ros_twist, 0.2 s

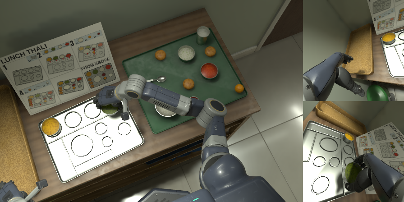R 563 -128 98, -1 0 -100, 71 71 -1, 64, tips 15 8 124, 21 87 126, 3 87 125, -13 82 122, -27 83 109. L 470 309 199, 0 0 -100, -97 -24 0, 96, tips 15 12 123, 21 -106 124, 4 -106 125, -13 -107 122, -28 -104 102. Base. Camera 121 19 1369, 26 -22 -94, -64 -77 0

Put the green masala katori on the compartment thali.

right_twist: {linear: {x: 0.122, y: 0.214, z: -0.002}, angular: {x: 0.00, y: -0.02, z: -0.26}}
right_gripper: {position: 0.050}
right_thumb: {thumb_x: 0.000, thumb_y: 0.000, thumb_z: 0.000}
right_index: {index_x: 0.000, index_y: 0.000, index_z: 0.000}
right_middle: {middle_x: 0.000, middle_y: 0.000, middle_z: 0.000}
right_ring: {ring_x: 0.000, ring_y: 0.000, ring_z: 0.000}
right_little: {little_x: 0.000, little_y: 0.000, little_z: 0.000}
left_twist: {linear: {x: 0.000, y: 0.002, z: -0.001}, angular: {x: 0.00, y: 0.00, z: 0.00}}
left_gripper: {position: 0.096}
left_thumb: {thumb_x: 0.000, thumb_y: 0.000, thumb_z: 0.000}
left_index: {index_x: 0.000, index_y: 0.000, index_z: 0.000}
left_middle: {middle_x: 0.000, middle_y: 0.000, middle_z: 0.000}
left_ring: {ring_x: 0.000, ring_y: 0.000, ring_z: 0.000}
left_little: {little_x: 0.000, little_y: 0.000, little_z: 0.000}
cmd_vel: {linear: {x: 0.000, y: 0.000}, angular: {z: 0.00}}
